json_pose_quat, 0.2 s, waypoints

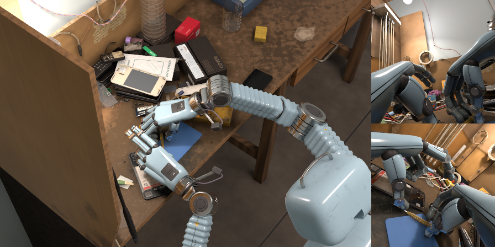R 774 -45 781, 2 3 -100, 72 70 3, 21, tips 16 70 128, 25 107 127, 6 108 127, -11 108 123, -28 111 106. L 763 18 819, 71 -38 -59, -70 -24 -68, 108, tips 14 -29 126, 25 -155 128, 6 -155 127, -9 -63 72, -21 -61 62. Camera 79 683 2145, 39 -47 -79, -77 -64 0
{"right": {"position": [0.774, -0.045, 0.781], "rotation": [0.005, 0.390, 0.921, 0.016], "gripper": 0.021, "thumb": [0.016, 0.070, 0.128], "index": [0.025, 0.107, 0.127], "middle": [0.006, 0.108, 0.127], "ring": [-0.011, 0.108, 0.123], "little": [-0.028, 0.111, 0.106]}, "left": {"position": [0.763, 0.018, 0.819], "rotation": [0.113, -0.656, 0.606, -0.436], "gripper": 0.108, "thumb": [0.014, -0.029, 0.126], "index": [0.025, -0.155, 0.128], "middle": [0.006, -0.155, 0.127], "ring": [-0.009, -0.063, 0.072], "little": [-0.021, -0.061, 0.062]}}

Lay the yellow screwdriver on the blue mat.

{"right": {"position": [0.774, -0.045, 0.780], "gripper": 0.012, "thumb": [0.017, 0.075, 0.127], "index": [0.025, 0.104, 0.127], "middle": [0.006, 0.105, 0.127], "ring": [-0.011, 0.108, 0.122], "little": [-0.027, 0.111, 0.106]}, "left": {"ring": [-0.010, -0.063, 0.071], "little": [-0.020, -0.061, 0.062]}}
